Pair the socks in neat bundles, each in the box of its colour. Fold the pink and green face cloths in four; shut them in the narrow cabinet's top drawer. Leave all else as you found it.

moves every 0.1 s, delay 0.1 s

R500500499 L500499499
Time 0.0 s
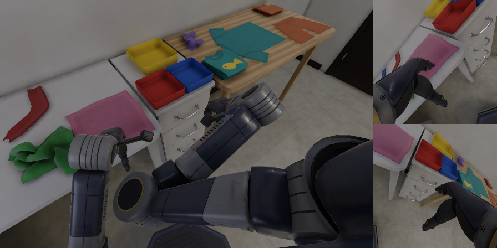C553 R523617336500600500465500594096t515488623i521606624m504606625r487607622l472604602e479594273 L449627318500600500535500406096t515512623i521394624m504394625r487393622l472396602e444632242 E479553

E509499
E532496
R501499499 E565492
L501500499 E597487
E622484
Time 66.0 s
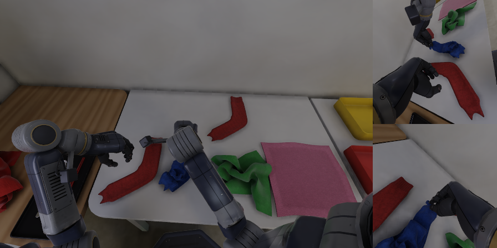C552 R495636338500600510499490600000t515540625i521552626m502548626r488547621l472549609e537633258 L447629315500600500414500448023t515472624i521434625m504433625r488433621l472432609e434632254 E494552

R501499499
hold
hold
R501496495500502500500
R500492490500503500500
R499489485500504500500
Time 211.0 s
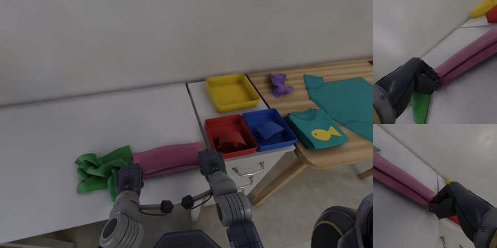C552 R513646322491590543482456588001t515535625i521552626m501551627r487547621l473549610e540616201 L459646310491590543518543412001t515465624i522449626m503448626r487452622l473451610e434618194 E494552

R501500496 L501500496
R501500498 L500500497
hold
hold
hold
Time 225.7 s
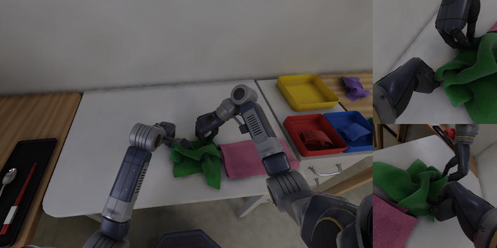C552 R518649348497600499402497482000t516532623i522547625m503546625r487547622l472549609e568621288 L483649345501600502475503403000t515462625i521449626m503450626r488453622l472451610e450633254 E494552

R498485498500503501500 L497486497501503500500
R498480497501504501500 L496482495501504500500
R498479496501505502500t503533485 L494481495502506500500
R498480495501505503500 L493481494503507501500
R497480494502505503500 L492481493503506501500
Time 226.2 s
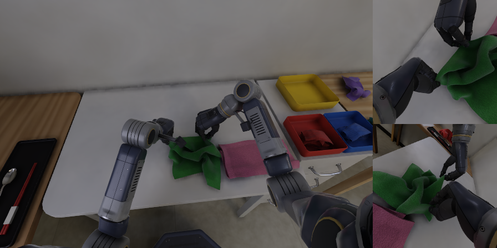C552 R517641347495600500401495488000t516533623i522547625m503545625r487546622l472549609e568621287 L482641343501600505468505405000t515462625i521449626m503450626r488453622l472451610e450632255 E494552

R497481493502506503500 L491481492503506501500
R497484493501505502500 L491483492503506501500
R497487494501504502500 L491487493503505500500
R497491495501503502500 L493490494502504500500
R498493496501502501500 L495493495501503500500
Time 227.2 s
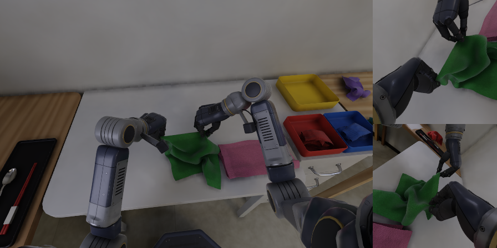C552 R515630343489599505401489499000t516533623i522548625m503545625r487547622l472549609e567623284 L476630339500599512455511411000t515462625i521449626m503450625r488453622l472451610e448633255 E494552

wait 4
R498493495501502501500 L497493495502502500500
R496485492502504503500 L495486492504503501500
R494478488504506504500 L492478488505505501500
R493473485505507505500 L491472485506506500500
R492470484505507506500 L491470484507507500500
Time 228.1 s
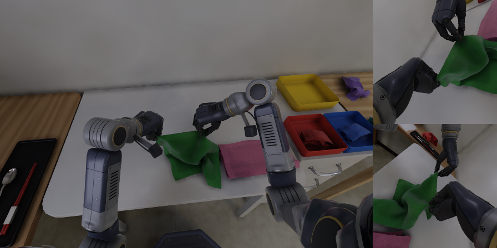C552 R513623339485598510401485505000t516533623i522548625m503546625r487547622l472549609e567624282 L473623336500598518450516415000t515462625i521449626m503450625r488453622l472451610e448633255 E494552

R492470484504507506500 L491470484507507501500
R493470485504507505500 L491470484507506501500
R494470484504507505500 L493470484507505500500
R494470484504507505500 L493470484506505499500
R495471484504506504500 L493470483506505499500
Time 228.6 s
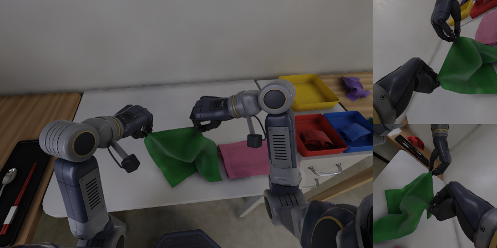C552 R508606331477595521405473517000t516533623i522548625m503546625r487547622l472549609e565626280 L469606328503595531441527424000t515462625i521449626m503450625r488453622l472451610e447632258 E494552

R495471484504506504500e504495508 L493470484506504499500
R495471484504506504500 L494471484505504499500
R496474485504505504500 L495474485504504499500
R497478487503504503500 L496478488504503499500
R498483490502503502500 L497483491503502499500e491491518
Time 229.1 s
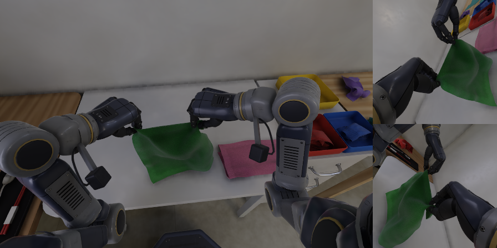C552 R506591324473591531410465525000t516533623i522548625m503546625r487547622l472549609e566623285 L466591320507591541436535432000t515461625i521449626m503450625r488453622l472451610e446627270 E494552

R499488493501502502500 L498488493502502500500e482493512
L498494496e485496506
R500498498
L500499499
hold
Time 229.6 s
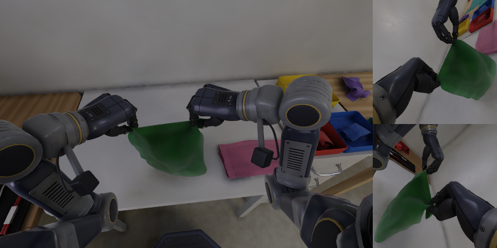C552 R505586321472590533411462526000t516533623i522548625m502546625r487547622l472549609e566621288 L465586318508590543435537434000t515461625i521449626m503450625r488453622l472451610e441624276 E494552

hold
hold
hold
hold
hold
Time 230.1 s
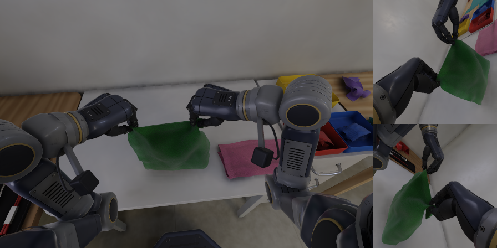C552 R505586321472590533411462526000t516533623i522548625m502546625r487547622l472549609e566621288 L465586318508590543435537434000t515461625i521449626m503450625r488453622l472451610e441624276 E494552

hold
hold
hold
hold
hold
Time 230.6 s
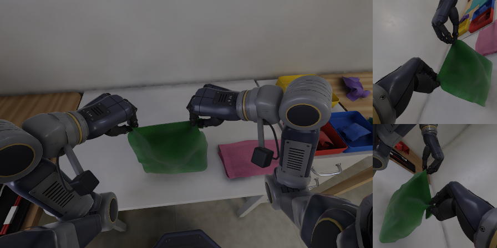C552 R505586321472590533411462526000t516533623i522548625m502546625r487547622l472549609e566621288 L465586318508590543435537434000t515461625i521449626m503450625r488453622l472451610e441624276 E494552

hold
hold
hold
hold
hold
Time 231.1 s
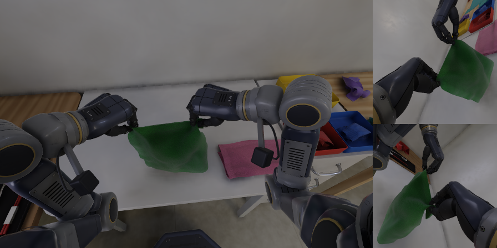C552 R505586321472590533411462526000t516533623i522548625m502546625r487547622l472549609e566621288 L465586318508590543435537434000t515461625i521449626m503450625r488453622l472451610e441624276 E494552

hold
hold
hold
hold
hold
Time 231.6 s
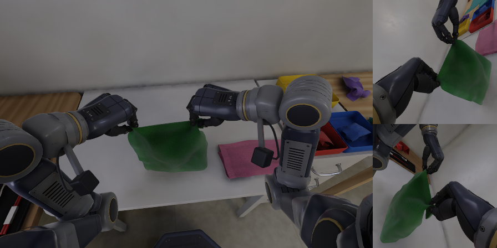C552 R505586321472590533411462526000t516533623i522548625m502546625r487547622l472549609e566621288 L465586318508590543435537434000t515461625i521449626m503450625r488453622l472451610e441624276 E494552

hold
hold
hold
hold
hold
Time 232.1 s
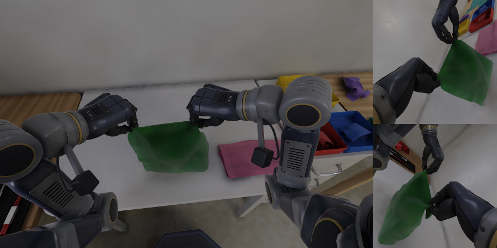C552 R505586321472590533411462526000t516533623i522548625m502546625r487547622l472549609e566621288 L465586318508590543435537434000t515461625i521449626m503450625r488453622l472451610e441624276 E494552

hold
hold
hold
hold
hold
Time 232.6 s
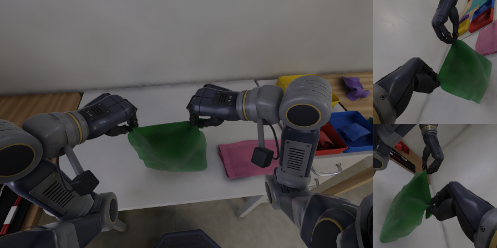C552 R505586321472590533411462526000t516533623i522548625m502546625r487547622l472549609e566621288 L465586318508590543435537434000t515461625i521449626m503450625r488453622l472451610e441624276 E494552

hold
hold
hold
hold
hold
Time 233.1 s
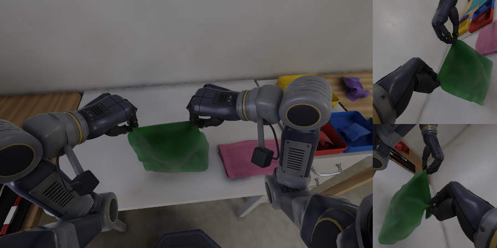C552 R505586321472590533411462526000t516533623i522548625m502546625r487547622l472549609e566621288 L465586318508590543435537434000t515461625i521449626m503450625r488453622l472451610e441624276 E494552

hold
hold
hold
hold
hold
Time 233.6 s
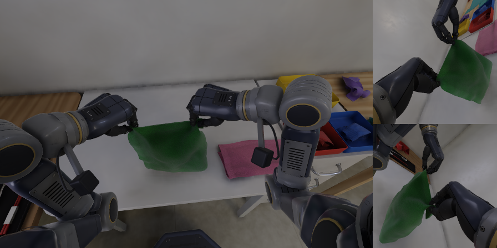C552 R505586321472590533411462526000t516533623i522548625m502546625r487547622l472549609e566621288 L465586318508590543435537434000t515461625i521449626m503450625r488453622l472451610e441624276 E494552

hold
hold
R499502506 L500502505
R499505513500501499500 L499505512
R498510519500500498500 L498510519499500501500
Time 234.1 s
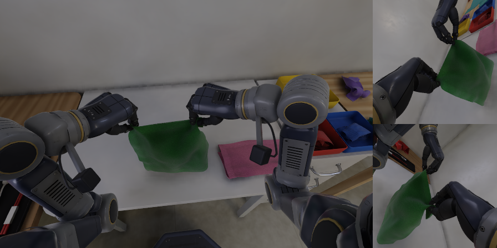C552 R505587324472590533411463527000t516533623i522548625m502546625r487547622l472549609e566621288 L465587320508590543435537434000t515461625i521449626m503450625r488453622l472451610e441625276 E494552

R497513524500500497500 L497513524498500502500
R497514526499500497500 L497514526498500502500
R497515525499499497500 L497516526498501502500
R497517524499499497500 L497518525497501502500
R498518524499499497500 L498518524497500502500
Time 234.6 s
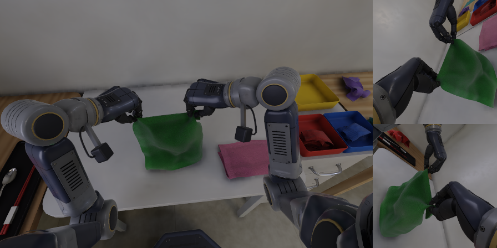C552 R504595337477592531409468526000t516533623i522548625m503546625r487547622l472549609e565621288 L464595334505592538433532433000t515461625i521449626m503450625r488453622l472451610e441626272 E494552

R498519524499499497500 L498518523498500501500
R497519523499499497500 L498519523498500501500
R497519522498499497500 L497520523497500502500
R498520522498499497500 L498520522497501502500
R498520522499499497500 L498520522497501502500
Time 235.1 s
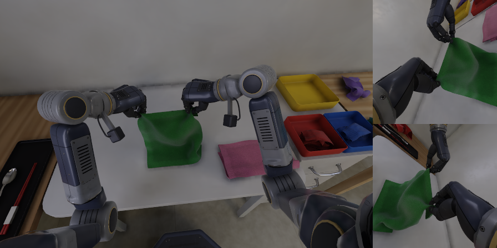C552 R502606350481595527407475525000t516533623i522548625m503546625r487547622l472549609e565621289 L463606347502595532432525431000t515461625i521449626m503450625r488453622l472451610e441627271 E494552

R498520521499499497500 L498520521497500501500
R498518518498499497500 L498518519498500501500
R498515515499499498500 L498515515498501501500
R499511511500499499500 L499511511
R500508507499499499500 L499508507499500501500
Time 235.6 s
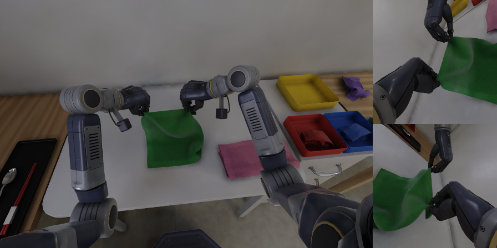C552 R501617361485596524405480524000t516533623i522548625m503546625r487547622l472549609e564619292 L462617357500596527431520430000t515461625i521449626m503450625r488453622l472451610e441626273 E494552

R500504503 L500504503
hold
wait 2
R500499499 L499499499
hold
R497497499500503499500 L497497499
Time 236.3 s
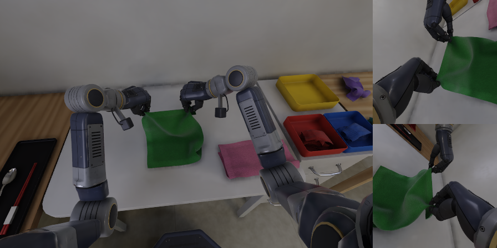C552 R501618362486596523405480523000t516533623i522548625m503546625r487546622l472549609e564618293 L462618359500596526431519430000t515461625i521449626m503450625r488453622l472451610e441626274 E494552

R493494499500506498500 L493495499
R488492500499510497500 L488493500500499500500
R484491500498513497500 L485493500500498500500
R481492501498514497500 L482494501
R480494502498515497500 L481494502500499500500
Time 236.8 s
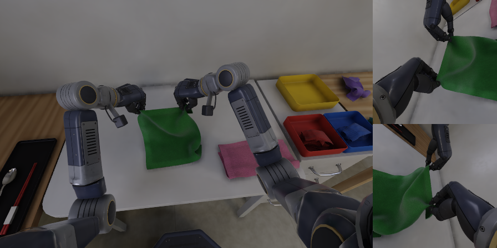C552 R496615363492597522408484537000t515533623i522548625m503546625r487547622l472549609e561617296 L457616359499596526432519429000t515461625i521449626m503450625r488453622l472451610e440625275 E494552

R479496503498515497500 L480496502500498500500
R479498503498515497500 L479498503500498500500
R477499505498515497500 L478499505499498500500
R476500506499514498500 L477499506499498500500
R478500506499513498500 L479500506499498500500
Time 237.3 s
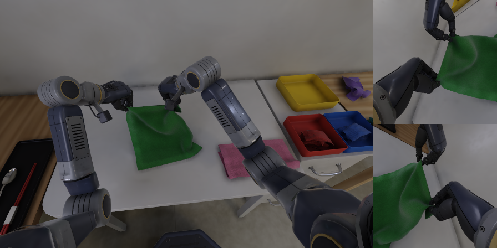C552 R485614365504598518422492562000t515533623i522548625m503546625r487547622l472549609e552612302 L446615361498597526435518427000t515461625i521449626m503450625r488453622l472451610e436623278 E494552

R481500505499511499500 L482500505499498500500
R485500504500508499500 L486500504
R489501503500506499500 L490500503500499500500
R495500501 L495499501
hold
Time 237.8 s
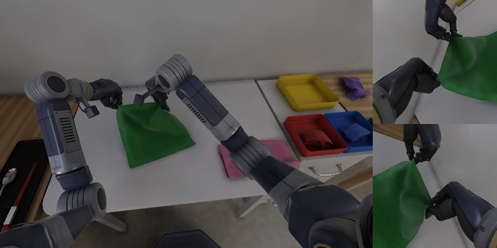C552 R475614368510598515435495576000t515533623i522547625m502546625r487547622l472549609e543607306 L437615365498597524437517424000t515461625i521449626m503450625r488453622l472451610e434621280 E494552

L501499499
R501500499
hold
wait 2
R502500499
hold
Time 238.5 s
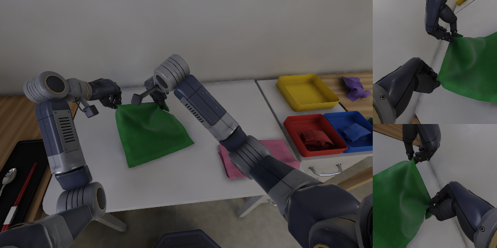C552 R475614368510598515435495576000t515533623i522547625m502546625r487546622l472549609e543607306 L436615365498597524437517424000t515461625i521449626m503450625r488453622l472451610e434621280 E494552

hold
hold
R500503505501499501500 L500503502500499500500
R499507511501496501500e505498502 L499507505500498500500
R498513517501493502500 L498512508499496500500
